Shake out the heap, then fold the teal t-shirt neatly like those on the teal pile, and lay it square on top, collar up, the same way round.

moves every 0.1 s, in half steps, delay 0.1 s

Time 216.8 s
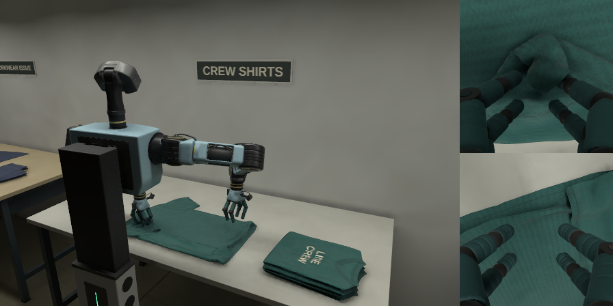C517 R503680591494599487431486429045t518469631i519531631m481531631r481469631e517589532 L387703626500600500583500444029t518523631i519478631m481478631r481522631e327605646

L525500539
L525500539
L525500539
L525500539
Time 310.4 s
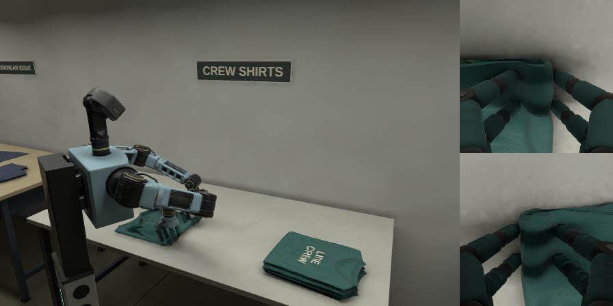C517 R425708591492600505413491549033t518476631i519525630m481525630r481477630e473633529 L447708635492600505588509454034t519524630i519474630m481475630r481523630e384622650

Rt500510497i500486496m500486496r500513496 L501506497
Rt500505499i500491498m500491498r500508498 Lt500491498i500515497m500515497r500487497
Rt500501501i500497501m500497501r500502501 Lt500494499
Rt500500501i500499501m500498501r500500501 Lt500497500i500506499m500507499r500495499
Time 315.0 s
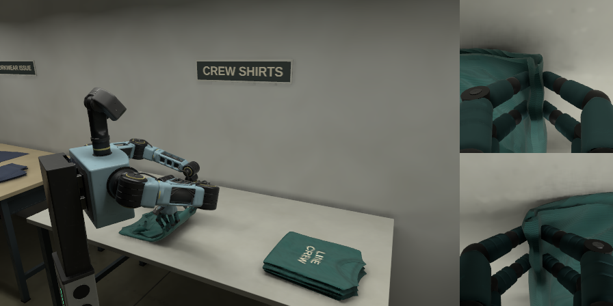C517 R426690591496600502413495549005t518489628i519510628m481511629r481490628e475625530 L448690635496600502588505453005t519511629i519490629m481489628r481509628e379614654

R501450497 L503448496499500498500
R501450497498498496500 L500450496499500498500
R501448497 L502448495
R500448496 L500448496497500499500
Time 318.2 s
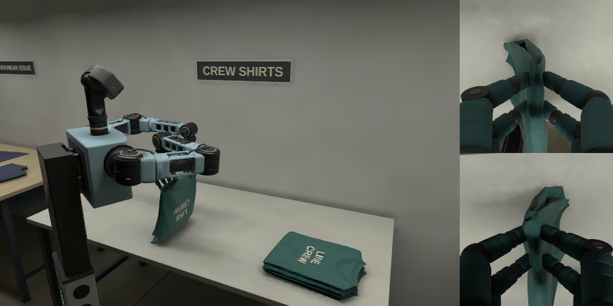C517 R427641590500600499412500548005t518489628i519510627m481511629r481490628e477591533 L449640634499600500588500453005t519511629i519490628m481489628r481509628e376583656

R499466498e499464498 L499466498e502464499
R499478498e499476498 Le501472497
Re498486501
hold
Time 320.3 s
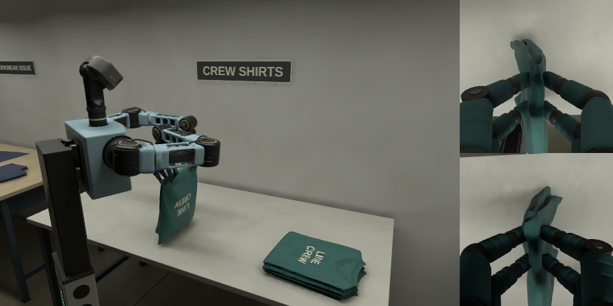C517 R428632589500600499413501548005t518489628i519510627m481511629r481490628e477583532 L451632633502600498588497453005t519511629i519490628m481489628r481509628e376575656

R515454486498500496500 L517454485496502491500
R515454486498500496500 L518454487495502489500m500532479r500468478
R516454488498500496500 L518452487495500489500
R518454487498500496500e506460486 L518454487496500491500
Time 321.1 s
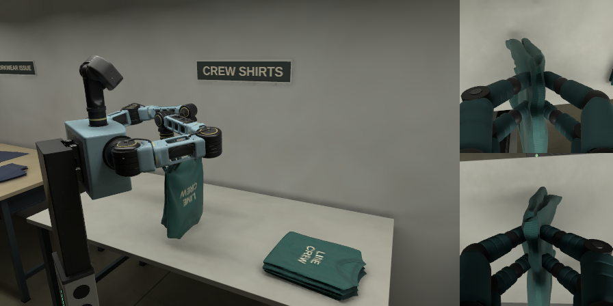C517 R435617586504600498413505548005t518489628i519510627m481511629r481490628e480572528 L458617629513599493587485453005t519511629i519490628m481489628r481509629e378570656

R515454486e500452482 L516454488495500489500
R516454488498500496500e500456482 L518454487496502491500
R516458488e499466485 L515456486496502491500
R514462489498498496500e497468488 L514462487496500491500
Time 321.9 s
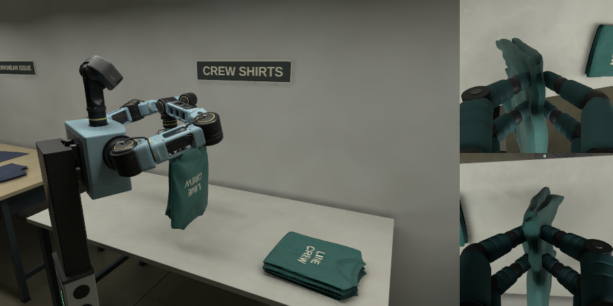C517 R440604583507600497413508548005t518489628i519509627m481511629r481490629e479559522 L463604626523597488585474453005t519511629i519490628m481490628r481510629e379567654

hold
R499500498
hold
hold
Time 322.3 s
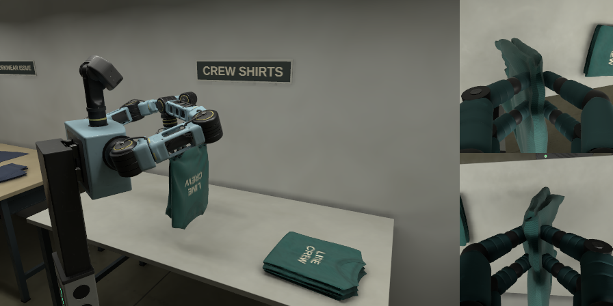C517 R440603582508600496413509548005t518489628i519509627m481511629r481490629e479557522 L464603626523596488585474453005t519511629i519490628m481490628r481510629e379566654

hold
hold
hold
hold
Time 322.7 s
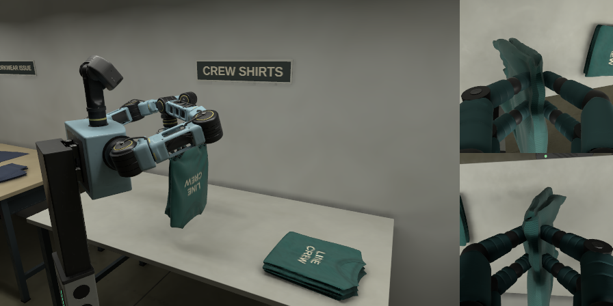C517 R441603582508600496413509548005t518489628i519509627m481511629r481490629e479557522 L464603626523596488585474453005t519511629i519490628m481490628r481510629e379566654

hold
hold
hold
hold
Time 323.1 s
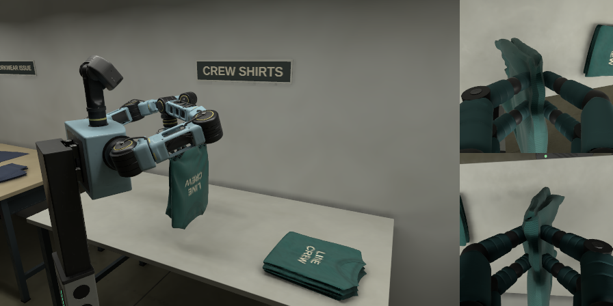C517 R441603582508600496413509548005t518489628i519509627m481511629r481490629e479557522 L464603626523596488585474453005t519511629i519490628m481490628r481510629e379567654

hold
hold
hold
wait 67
B502496500
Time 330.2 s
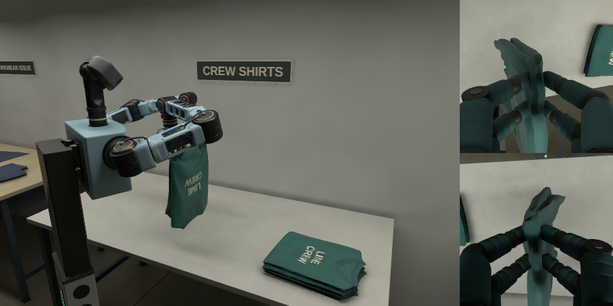C517 R441603582508600496413509548005t518489628i519509627m481511629r481490629e479557522 L464603626523596488585474453005t519511629i519490628m481490628r481510629e379567654

B505490500
B509482500
B513474500
B517467500
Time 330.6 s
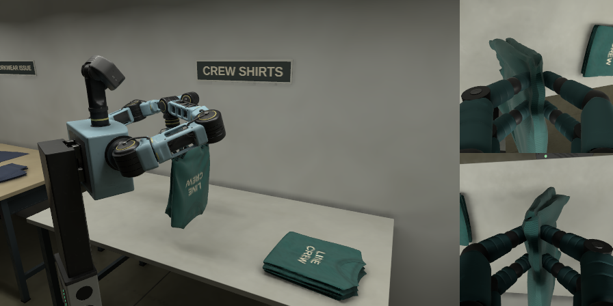C517 R445603580508600496413509548005t518489628i519509627m481511629r481490629e483557520 L468603624524596487584473454005t519511629i519490628m481490628r481510629e383567652

B520461500
B522455500
B525450500
B528445500
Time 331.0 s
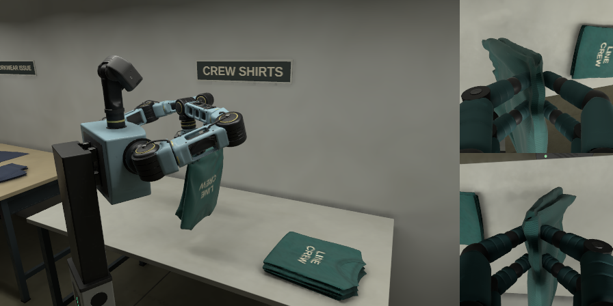C517 R463603571508600496413509548005t518489628i519509627m481511629r481490629e499557512 L486603615523596487585474453005t519511629i519490628m481490628r481510629e399567644

B530441500
B531438500
B532437500
B532435500
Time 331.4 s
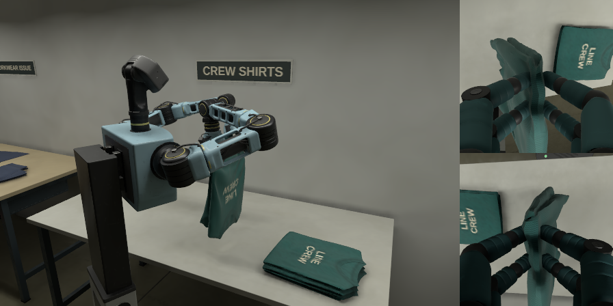C517 R488603558508600496413509548005t518489628i519509627m481511629r481490629e523557499 L511603602523596488585474453005t519511629i519490628m481490628r481510629e424567631

L496498497 B532435500
B532435500
B532437499
B531439499
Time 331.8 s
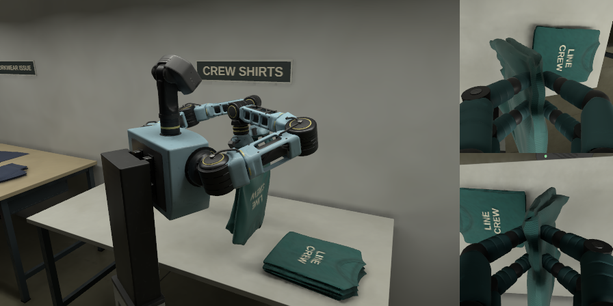C517 R515603543508600496413509548005t518489628i519509627m481511629r481490629e550557485 L538603587523596488585474453005t519511629i519490628m481490628r481510629e450567617

B529443500
B527447500
B524452500
B521458500
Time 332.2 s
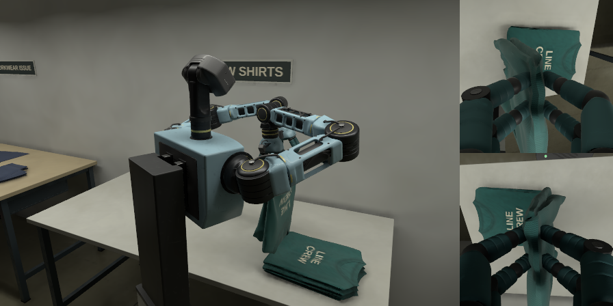C517 R540603531508600496413509548005t518489628i519509627m481511629r481490629e575557472 L563603574523597488584474453005t519511629i519490628m481490628r481510629e475566605

B518464500
B515470500
B511477500
B507485500
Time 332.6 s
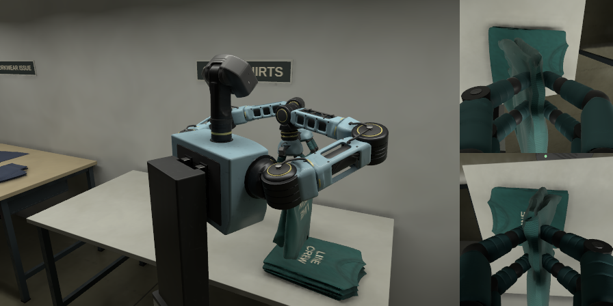C517 R554603523508600496413509548005t518489628i519509627m481511629r481490629e591557464 L577603567523597488585474453005t519511629i519490628m481490628r481510629e491566596

B504493500
hold
hold
hold
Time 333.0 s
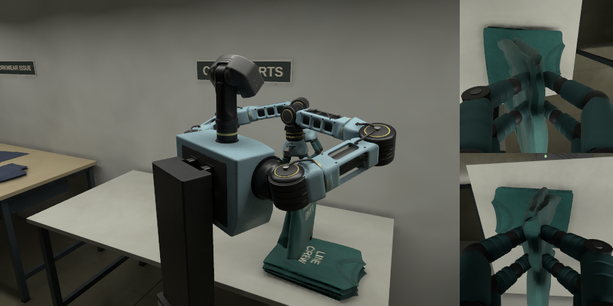C517 R556603522508600496413509548005t518489628i519509627m481511629r481490629e595557462 L580603566523597488584474453005t519511629i519490628m481490628r481510629e495566594

hold
hold
hold
hold
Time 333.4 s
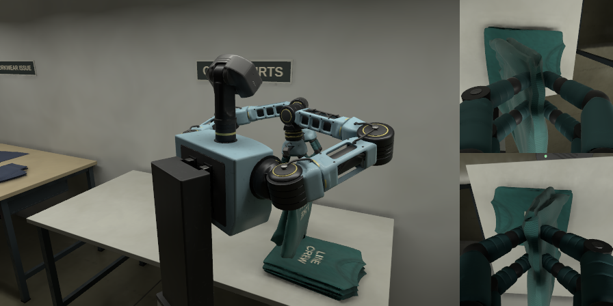C517 R556603522508600496413509548005t518489628i519509627m481511629r481490629e595557462 L579603566523596488584474453005t519511629i519490628m481490628r481510629e495567594

hold
hold
hold
hold
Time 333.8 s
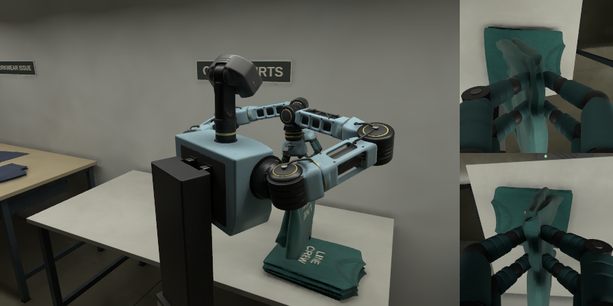C517 R556603522508600496413509548005t518489628i519509627m481511629r481490629e595557462 L579603566523596488584474453005t519511629i519490628m481490628r481510629e495567594

hold
hold
hold
hold
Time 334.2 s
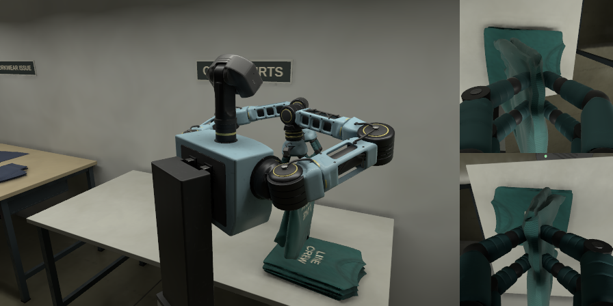C517 R556603522508600496413509548005t518489628i519509627m481511629r481490629e595557462 L579603566523596488584474453005t519511629i519490628m481490628r481510629e495567594

hold
hold
hold
hold
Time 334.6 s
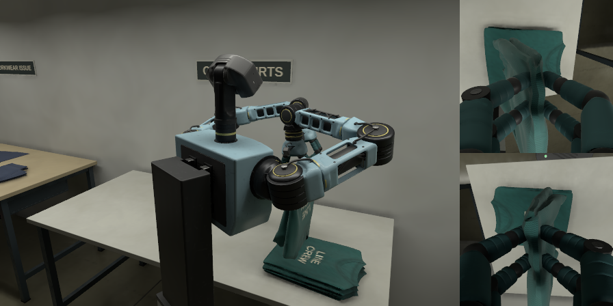C517 R556603522508600496413509548005t518489628i519509627m481511629r481490629e595557462 L579603566523596488584474453005t519511629i519490628m481490628r481510629e495567594

hold
hold
hold
hold
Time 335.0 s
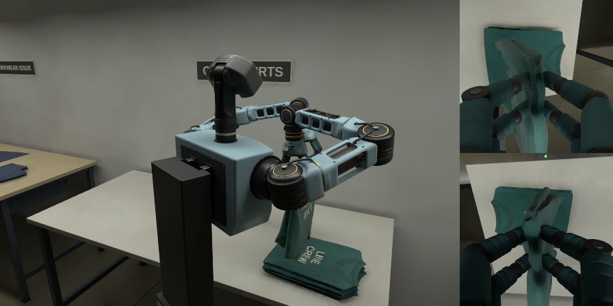C517 R556603522508600496413509548005t518489628i519509627m481511629r481490629e595557462 L579603566523596488584474453005t519511629i519490628m481490628r481510629e495567594

hold
hold
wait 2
R503500496 L502498495
R506500495499500498500 L505498493499500498500
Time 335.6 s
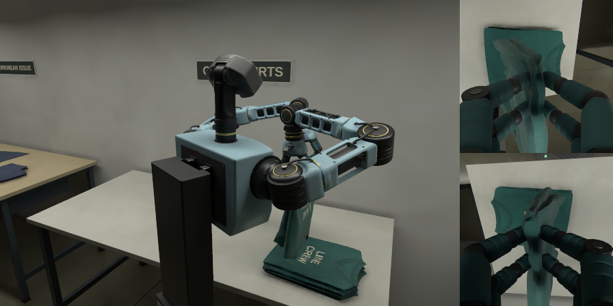C517 R556603522508600496413509548005t518489628i519509627m481511629r481490629e595557462 L579603566523596488584474453005t519511629i519490628m481490628r481510629e495567594

R511498490498500496500 L512500492498500496500
R516498488 L517500490497500495500
R520498486497502495500 L523498487497502493500
R524500486497502495500 L525498483497502493500
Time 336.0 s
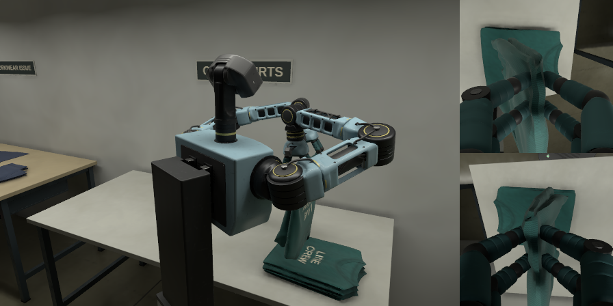C517 R558603521509599495413510548005t518489628i519509627m481511629r481490629e595557461 L581603565524596487584472454005t519511629i519490628m481490628r481510629e496567594

R526498485497502493500e503492483 L527498483496502491500
R528498484e500486482 L527498483496502491500
R527498483496502495500e501484479 L528498484496500491500
R525498483496502495500e501484479 L528498484497500493500
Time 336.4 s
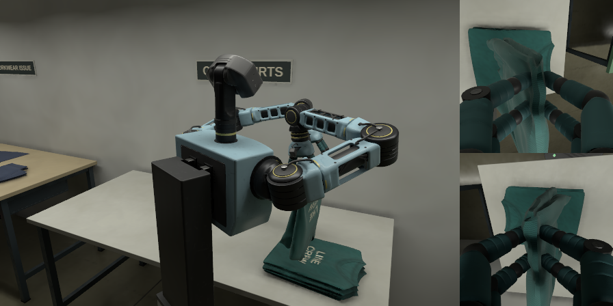C517 R563603519512599494414514549004t518489628i519509627m481511629r481490629e596556458 L586603562528595484582467453005t519511629i519491628m481490628r481510629e499568592

R525498483497502493500e501488484 L528500484497500493500
R526498485497502493500e503494483 L528500484496502491500
R526498485497502493500e502496486 L527500483496502491500
R526500485497502493500t500521489 L525498483496502491500
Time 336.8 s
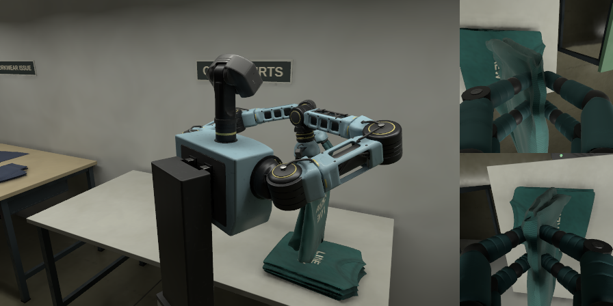C517 R568603517515598491415517549004t518489628i519509627m481511628r481490629e596554455 L592603560532593482581463454005t519511629i519491628m481490628r481510629e502568590

R526498485497500493500 L528498484496502491500
R525498483497500493500e499490485 L528498484494502492500
R526498485e497484484 L528500484495500494500r500467477
R526500485496502495500e497482484 L525498483497500493500
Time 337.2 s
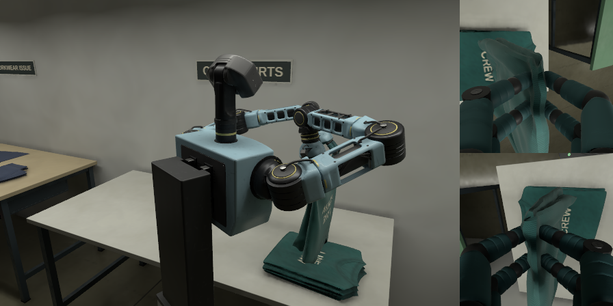C517 R573603514519598489416522549004t518488629i519509627m481511628r481490629e596554452 L597603558536591479578458454005t519511629i519491628m481490628r481510629e505569589

R526498485496502495500 L525498483496500491500i500530480
R525498483497502493500 L525498483496502491500
R526498485497502493500r500532478 L528500484496502491500
R526498485497502493500 L528498484496502491500
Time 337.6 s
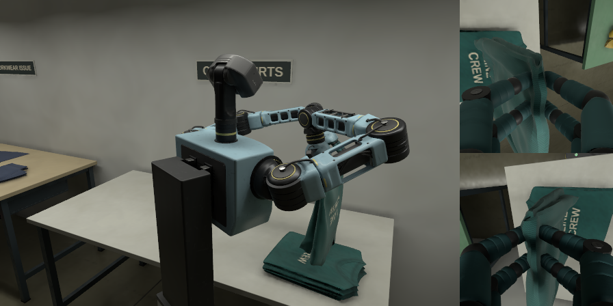C517 R578603512521597487417525550004t518488629i519509627m481511628r481490629e596551449 L602603555540589476576454455005t519512629i519491628m481490628r481510630e508570586

R526500485497502493500 L528498484496500491500
R526498485497502493500 L526498485496500491500
R526498485e498494487 L526500485496500491500
R526498485497502495500e496488487 L525500483497502493500
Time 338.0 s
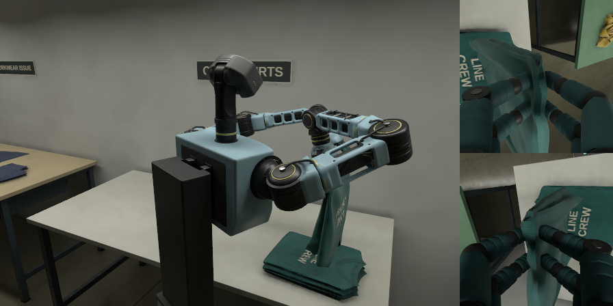C517 R583603510525596485419529550004t518488629i519509627m481510628r481489629e597552446 L608603552543586473574449455004t519512629i519491628m481490628r481510630e511571584

R523500484495500494500e496486487 L526500485497502493500
R523498484495500494500e495486489 L525498483496502491500
R523500484497500493500 L526500485496500491500
R526500485497500493500r500533478 L526500485496500491500
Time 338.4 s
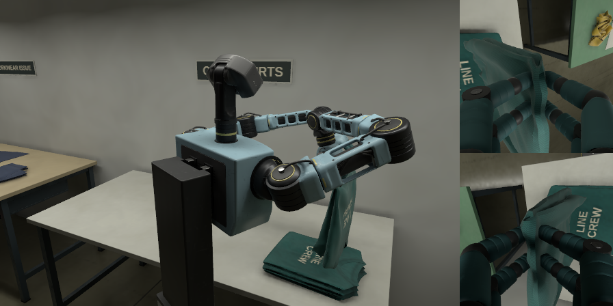C517 R588603507527595483420532550004t518488629i519509627m481510628r481489629e596549444 L613603550546584471571445456004t519512629i519491628m481490628r481510630e514572581

R523500484497500493500 L525500483496500491500
R525500483495500494500 L525500483494500492500
R523500484 L525500483493498490500
R523500484497500495500 L524502482493498490500
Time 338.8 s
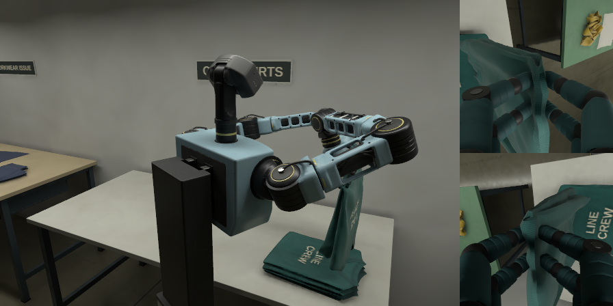C517 R593604504531593481421536549004t518488629i519508627m481510628r481489629e596549441 L618604547550581469568441457004t519512629i519491628m481491628r481510630e516573578

R523502484497500493500 L523502484495500489500
R523502482497500493500 L523502482496500491500m500530480
R523502482497500493500t500522488 L523500482496500491500
R523502482497500493500 L524502482496500491500
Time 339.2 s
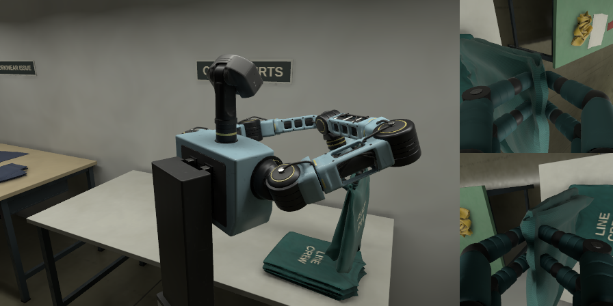C517 R598604502534592479422540549004t518488629i519508627m481510628r481489629e597550439 L623604544554577466565436459004t519512629i519491628m481491628r481511630e519575576

R523502482497500493500 L524502482496500491500
R524502482495500494500 L523504482496500491500r500466476
R523502482495500494500 L523502482496500491500
R523502482 L523502482496498491500
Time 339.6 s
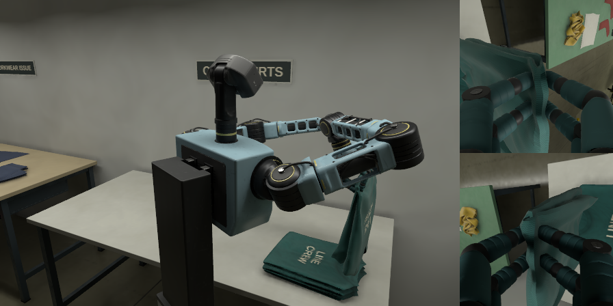C517 R603605499537590477424543548004t518488629i519508627m481510628r481489630e597551436 L629605541558573464562432461004t519512629i519492628m481491628r481511630e521576572

R523504482497500495500e498498487 L524502480494498492500
R522504481497500493500 L522504481494500492500
R522504481497500493500 L522504481493500490500
R520502482497500493500 L522504481495500489500
